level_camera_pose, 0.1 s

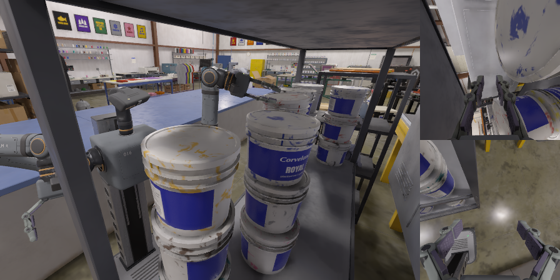R -381 424 377, 20 89 -41, -77 -12 -63, 106. L 222 111 680, 95 23 -23, -22 97 9, 26. Camera 1557, 0 39 92, 100 -1 0
R405606344520589459423488437106 L555528420595523477478597509026

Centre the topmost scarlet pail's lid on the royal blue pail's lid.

L557528433599516497484599504026
